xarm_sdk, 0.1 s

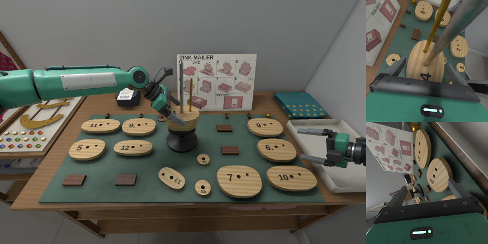R 519 -456 909, 62 61 -49, -34 -35 -87, 110. L 617 9 982, -1 -71 -71, -99 -7 8, 110. Base. Head 0 44. Camera 137 -1 1398, 72 0 -70, 0 -100 0
right.set_servo_cartesian([519.4, -455.8, 908.7, -119.6, -0.4, -44.9])
right.set_gripper_position(850)
left.set_servo_cartesian([616.5, 9.2, 981.7, 173.2, -44.5, -81.0])
left.set_gripper_position(847)
base.move(0.0, 0.0, 0.0)
head.move(0.2, 43.9)

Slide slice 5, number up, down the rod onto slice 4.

right.set_servo_cartesian([519.4, -455.9, 908.8, -119.6, -0.4, -44.9])
left.set_servo_cartesian([616.7, 11.2, 991.7, 173.2, -44.5, -81.0])
left.set_gripper_position(850)
head.move(0.3, 43.9)
